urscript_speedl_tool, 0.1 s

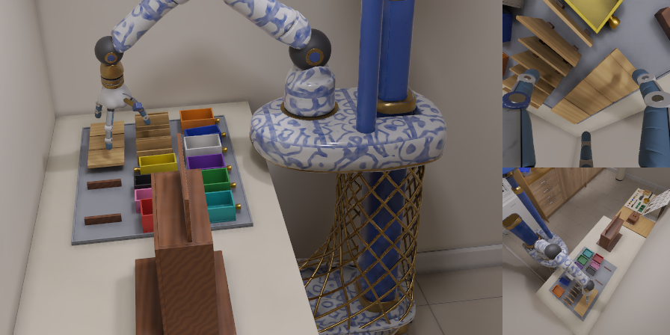R -398 961 1902, -5 98 21, -94 2 -34, 142, tips 0 -82 146, 71 41 146, -71 41 146. Base. Camera 1871, -1 50 86, 100 3 0

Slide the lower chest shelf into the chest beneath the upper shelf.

speedl(in_tool([-0.143, 0.135, 0.076, -0.05, 0.57, 0.52]), a=5)
rq_move(0)
set_thumb([0.000, 0.000, 0.000])
set_index([0.000, 0.000, 0.000])
set_middle([0.000, 0.000, 0.000])
set_base([0.000, 0.000, 0.00])
